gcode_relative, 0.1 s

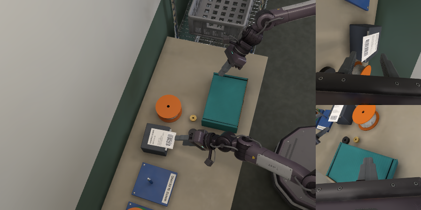R 642 14 156, 35 62 -71, 58 -73 -35, 0. L 680 358 112, 86 21 -47, 46 11 88, 53. Base. Camera 424 691 1441, 29 -30 -91, -88 -45 -14

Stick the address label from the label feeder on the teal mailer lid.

T2 G91 G1 X3.0 Y-0.4 Z-1.4
